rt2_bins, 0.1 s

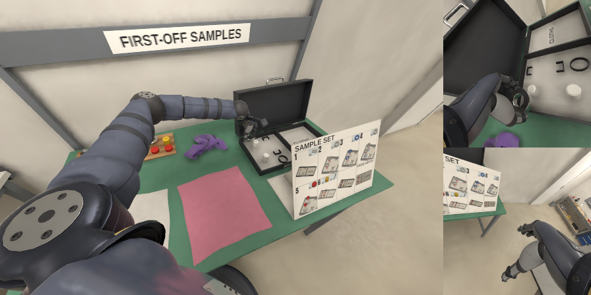R 387 -472 1225, 0 0 -100, 100 0 0, 96, tips 15 -12 123, 21 106 124, 4 106 125, -13 107 122, -28 104 102. L 682 226 952, 0 0 -100, -100 8 0, 52, tips 15 -13 124, 24 -80 125, 7 -79 125, -10 -42 56, -22 -42 51. Base. Head 32 46. Camera 120 42 1460, 59 36 -72, 52 -85 0

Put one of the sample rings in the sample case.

0 128 129 128 128 128 128 0 128 128 128 128 128 128 128 128 128 128 128 128 128 128 128 134 122 126 128 127 125 156 128 128 128 128 128 128 128 128 128 128 128 128 128 128 128 128 128 128 128 128
